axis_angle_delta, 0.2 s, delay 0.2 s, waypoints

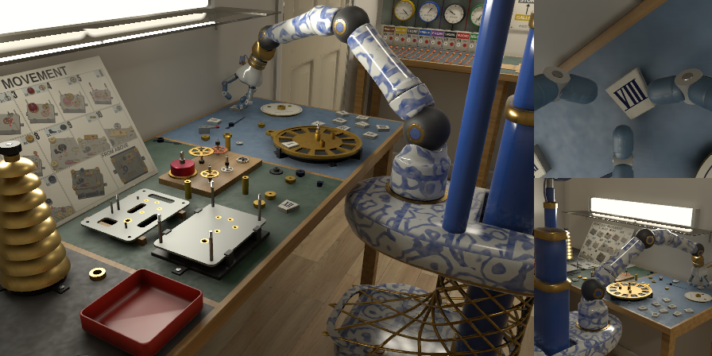R 718 -166 806, 45 7 -89, -80 -41 -44, 43, tips 0 -30 133, 25 14 132, -26 15 133. Base. Camera -149 1212 1269, 43 -80 -41, -88 -48 2

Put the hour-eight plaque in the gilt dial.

position: 0.3 -0.1 0.0; rotation: -0.20 -0.98 -0.06 0.4; gripper: 4.2; thumb: 0.0 0.1 -0.1; index: 0.0 -0.1 0.0; middle: 0.0 0.0 0.0
base: 0.0 0.0 0.0
